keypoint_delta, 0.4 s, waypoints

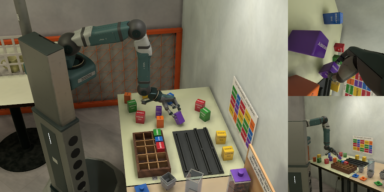R 160 1290 1544, 51 69 -52, 72 0 70, 21, tips 15 21 125, 15 71 125, 6 44 67. Base. Camera 1356, -1 60 80, 100 2 0

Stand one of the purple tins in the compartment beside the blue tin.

R488432490515496510493496490t500505499i501495499m500500500 B500500500
